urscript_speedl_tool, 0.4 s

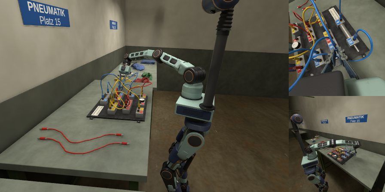R -193 453 1338, -18 77 -62, -96 1 29, 11. Base. Camera 1445, 2 38 93, 100 -4 0

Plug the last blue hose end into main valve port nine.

speedl(in_tool([-0.020, 0.001, 0.022, 0.00, -0.02, 0.00]), a=5)
rq_move(254)
set_base([0.000, 0.000, 0.000])
